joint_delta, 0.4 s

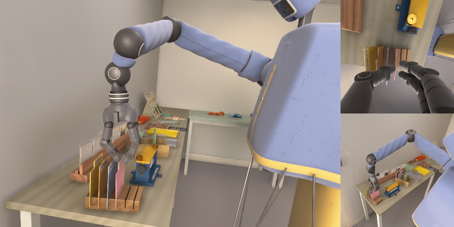R joints 110 -10 -109 93 -67 24 -2, 595 299 169, -9 -2 -100, -96 -27 10, 7, tips 0 -15 177, 15 14 178, -15 14 178. Torso joints 707. Camera 299 844 428, 25 -95 -17, -96 -27 9

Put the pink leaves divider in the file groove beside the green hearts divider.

R493500496502503491502501t500500500i500500500m500500500
